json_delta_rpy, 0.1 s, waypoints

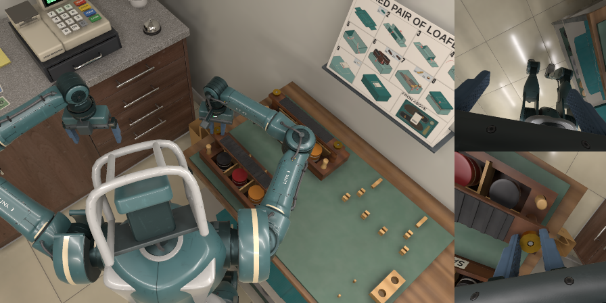R 519 -120 154, -1 0 -100, 20 98 0, 27. L 355 216 345, 0 0 -100, 0 -100 0, 110. Base. Camera -295 -151 1254, 55 0 -83, -1 -100 0

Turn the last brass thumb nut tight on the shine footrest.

{"right": {"position": {"x": 4.0, "y": -0.4, "z": 0.2}, "rotation": {"roll": 0.2, "pitch": -0.5, "yaw": -39.7}, "grip": 0.00}, "left": {"position": {"x": 1.0, "y": 0.2, "z": -0.4}, "rotation": {"roll": 0.0, "pitch": 0.1, "yaw": 0.0}}}
